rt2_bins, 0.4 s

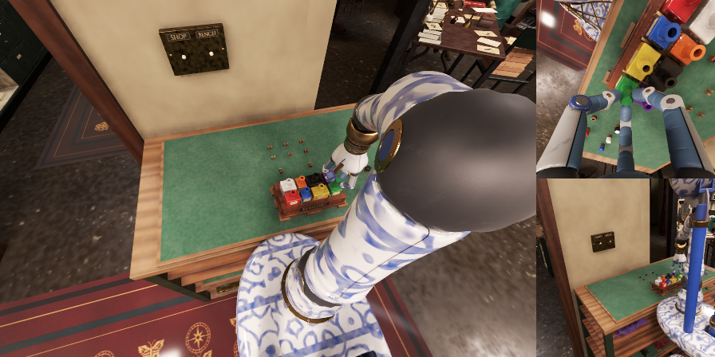R 307 -173 130, 1 -1 -100, 100 0 1, 19, tips 0 -16 146, 16 10 146, -15 9 146. Base. Head -15 55. Camera 10 132 661, 55 -15 -82, -26 -97 0

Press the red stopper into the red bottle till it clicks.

0 126 90 149 128 128 128 210 128 124 129 130 129 129 126 129 128 128 128 128 128 128
